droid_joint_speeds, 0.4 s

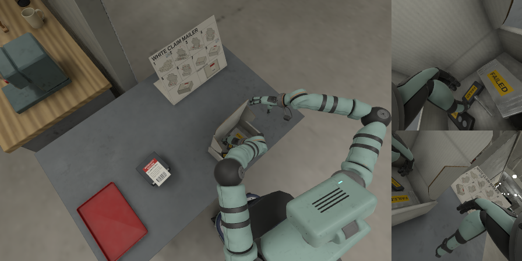R joints 74 88 -64 111 94 -42 26, 561 -262 928, 14 9 -99, 83 53 16, 81, tips 13 -11 103, 18 89 104, 4 90 105. L joints 132 12 -119 93 108 -78 157, 494 -52 848, 0 0 -100, -89 -46 0, 37, tips 13 -14 105, 18 -64 105, 3 -64 105. Torso joints 175. Base. Camera 316 273 1887, 30 -20 -93, -53 -85 0

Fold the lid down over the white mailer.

[0.00, 0.00, 0.00, -0.01, 0.00, 0.00, -0.01, 0.00, 0.000, 0.000, 0.000, 0.000, 0.000, 0.000, 0.000, 0.000, 0.000, 0.22, 0.18, 0.12, 0.07, 0.25, -0.12, -0.16, 0.54, 0.000, 0.000, 0.000, 0.000, 0.000, 0.000, 0.000, 0.000, 0.000, 0.000, 0.000, 0.000, 0.000]
